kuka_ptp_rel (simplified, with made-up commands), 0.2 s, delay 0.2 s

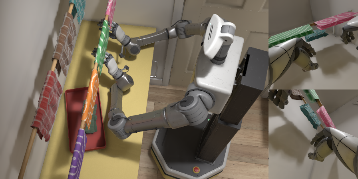R joints 24 33 -39 81 -107 -58 135, 715 -206 982, 100 -7 5, -5 4 100, 34, tips 15 26 134, 25 76 136, 7 76 135, -11 76 131. L joints 51 25 -85 78 -81 -84 126, 670 -27 981, 98 -17 6, 7 3 -100, 34, tips 14 -26 134, 25 -75 136, 6 -76 135, -11 -76 131. Torso joints 701. Base. Camera 136 853 2441, 16 -45 -88, -94 -33 0

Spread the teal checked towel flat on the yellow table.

R: PTP_REL {A1 0.09, A2 -0.12, A3 0.05, A4 -0.29, A5 -0.06, A6 -0.14, A7 0.01}
R: GRIP(33.5)
L: PTP_REL {A1 0.10, A2 -0.13, A3 0.04, A4 -0.32, A5 -0.07, A6 -0.02, A7 0.16}
L: GRIP(33.3)
